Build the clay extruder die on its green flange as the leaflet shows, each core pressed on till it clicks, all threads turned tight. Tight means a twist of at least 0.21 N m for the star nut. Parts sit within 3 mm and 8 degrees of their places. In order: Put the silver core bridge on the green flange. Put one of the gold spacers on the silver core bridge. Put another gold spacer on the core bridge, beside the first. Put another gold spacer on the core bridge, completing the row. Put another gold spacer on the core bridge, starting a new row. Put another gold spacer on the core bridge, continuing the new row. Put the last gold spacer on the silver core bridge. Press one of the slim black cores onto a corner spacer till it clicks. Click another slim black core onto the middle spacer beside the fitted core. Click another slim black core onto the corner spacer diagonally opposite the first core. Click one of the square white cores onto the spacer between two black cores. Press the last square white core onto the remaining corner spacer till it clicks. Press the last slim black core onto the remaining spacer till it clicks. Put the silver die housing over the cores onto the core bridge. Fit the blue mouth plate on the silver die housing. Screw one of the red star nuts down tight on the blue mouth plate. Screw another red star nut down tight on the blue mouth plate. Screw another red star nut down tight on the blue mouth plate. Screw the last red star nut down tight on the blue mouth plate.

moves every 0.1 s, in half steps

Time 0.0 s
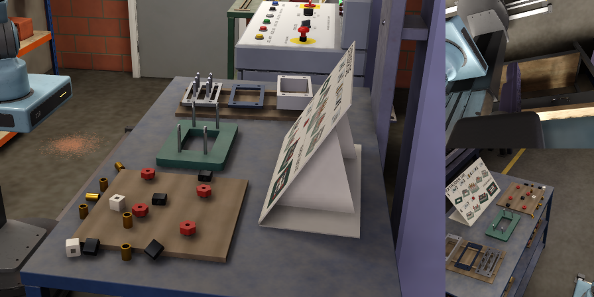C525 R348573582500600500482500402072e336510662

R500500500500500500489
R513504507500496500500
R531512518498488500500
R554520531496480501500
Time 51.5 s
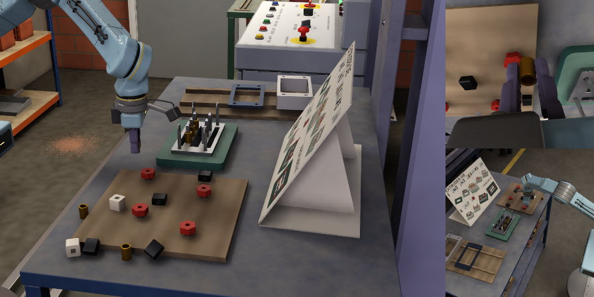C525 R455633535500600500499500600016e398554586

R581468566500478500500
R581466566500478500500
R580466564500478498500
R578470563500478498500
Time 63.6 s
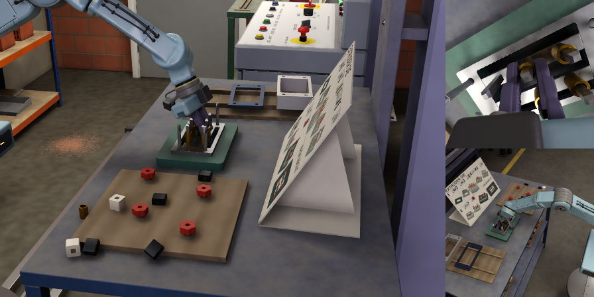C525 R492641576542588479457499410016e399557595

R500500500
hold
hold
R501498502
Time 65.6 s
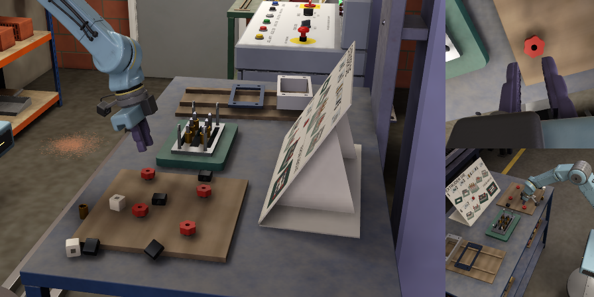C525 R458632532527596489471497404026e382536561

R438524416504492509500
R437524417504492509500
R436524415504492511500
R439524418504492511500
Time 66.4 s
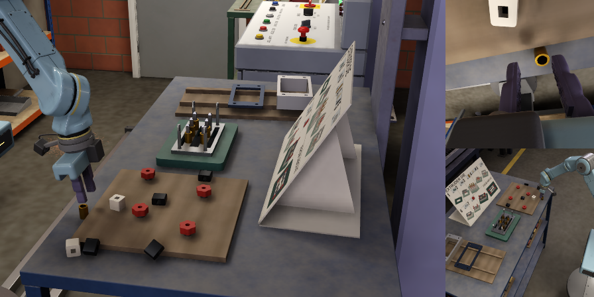C525 R434641500515599497482500402033e373539536

R494502492
hold
hold
hold
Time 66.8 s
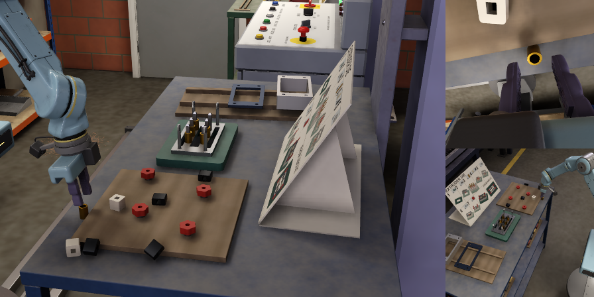C525 R433642499515599497482500402033e373539535

R497508497501500515500
R494520492504500526492
R497536493503500521500
R497540495502500511500
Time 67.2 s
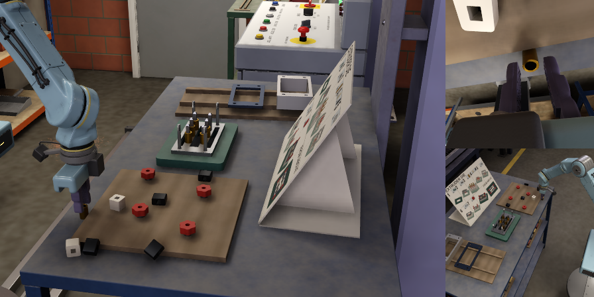C525 R432647497501600499482500402025e378544535

R499526498
R499510498
R499500498
hold
R500500500500500500475
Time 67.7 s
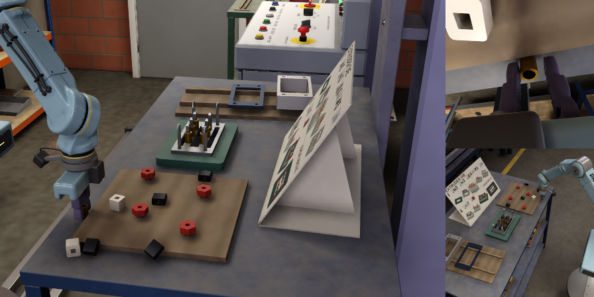C525 R432649497500600500482500402025e380546534

hold
R500500498
hold
hold
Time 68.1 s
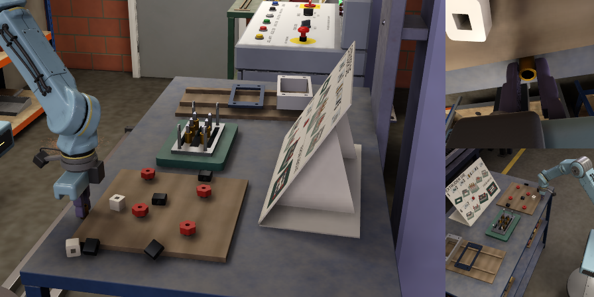C525 R432649497500600500482500402016e380546534

hold
hold
hold
R500496500
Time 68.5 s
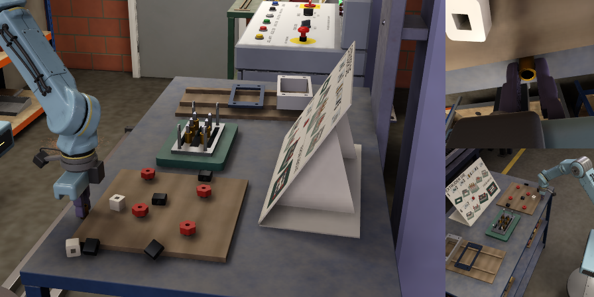C525 R432649497500600500482500402016e380546534

R500478500
R501458504
R511444521500496500500
R527440541500490500500
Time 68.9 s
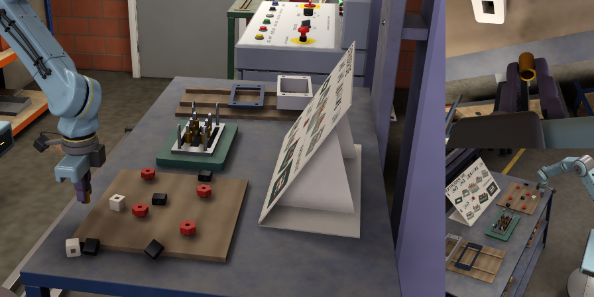C525 R434640500500600500485500401016e378543536

R541450561500484502500
R546466575500480502500
R553476582500480500500
R554480585500480500500
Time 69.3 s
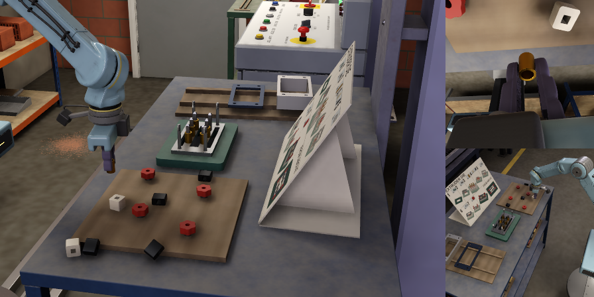C525 R444632516500600499499499400016e380540545

R556484585502478500500
R558484587502478500500
R556482585500478500500
R556482587500478498500
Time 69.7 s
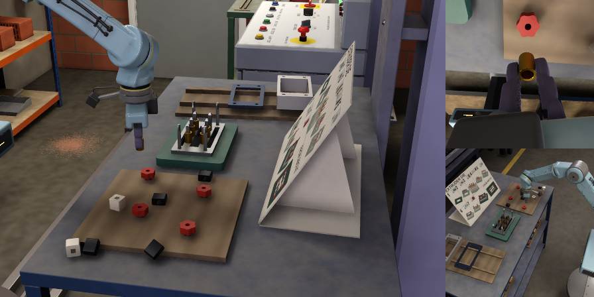C525 R457629535500600500516500401016e385542553

R556482585500478498500
R554482585500480500500
R556482585500480500500
R556484585500478500500
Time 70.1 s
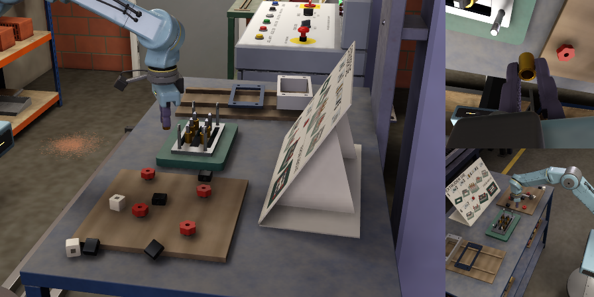C525 R469625553500600500531500405016e391546562

R554482585500478500500
R556482587500478500500
R556484587500478500500
R554488585500480500500
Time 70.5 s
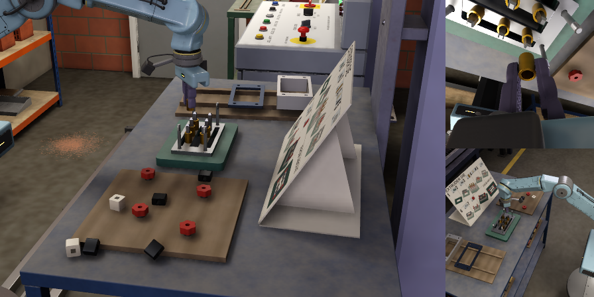C525 R482621572500600500547500412016e400556571

R549496573500482498500
R543508563502484499500
R534520549502488500500
R521534532500492500500
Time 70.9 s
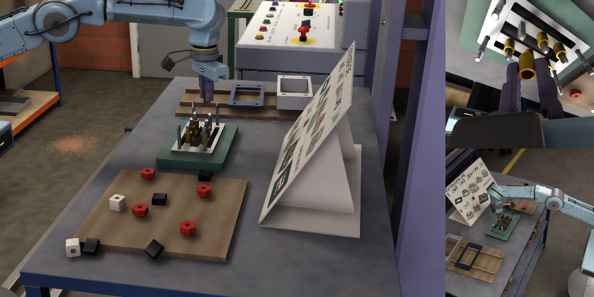C525 R490624585500600500556500417016e408572580

R511532515
R503516505500498500500
hold
hold
hold
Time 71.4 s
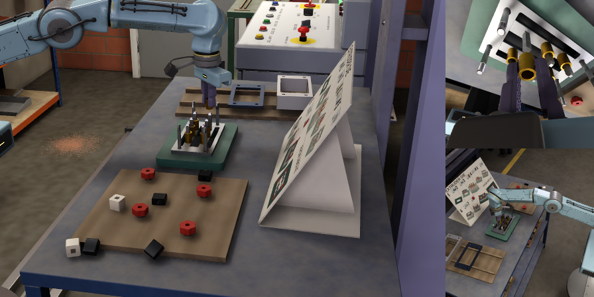C525 R491627586500600500557500418016e409575581

hold
R502510499
R502522499
R502528499
R500528500499500498500
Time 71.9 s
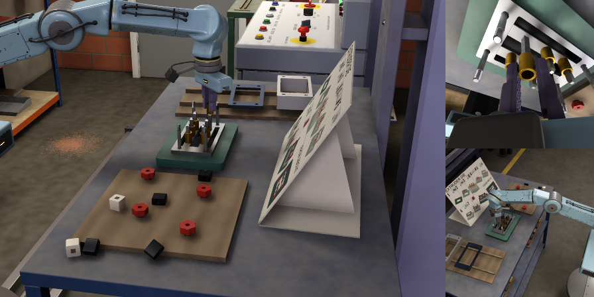C525 R491631585500600500557500418016e410577581

R500536500
R500542500500500500500
R500544500
R500536500
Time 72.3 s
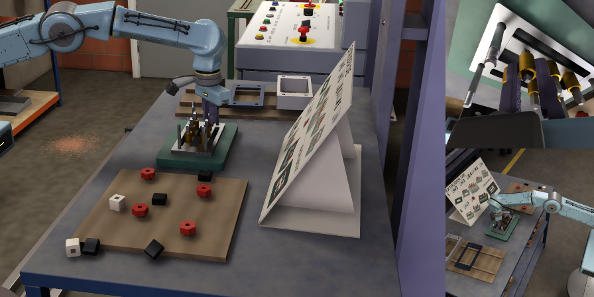C525 R491639585500600500557500418016e410578581

R500518500
R500506500
hold
hold
